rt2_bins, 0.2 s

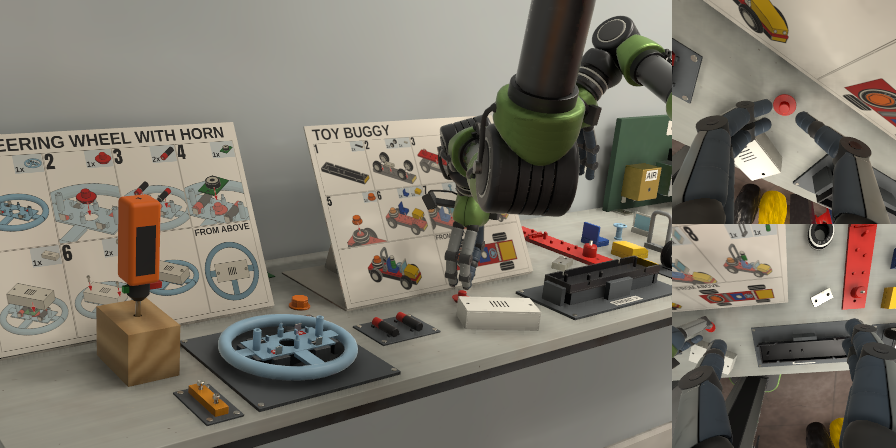R 618 -140 193, 14 5 -99, 30 -95 0, 126, tips 0 -75 146, 12 74 147, -12 74 147. L 545 57 41, -5 5 -100, 70 -71 -7, 26, tips 0 22 145, 12 -21 147, -12 -21 147. Base. Camera -691 721 524, 90 -32 -28, -31 -95 7

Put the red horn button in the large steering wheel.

0 128 128 128 128 128 128 0 128 128 128 128 128 128 128 128 128 128 128 119 128 128 128 203 128 128 128 128 128 128 128 128 128 128 128 128
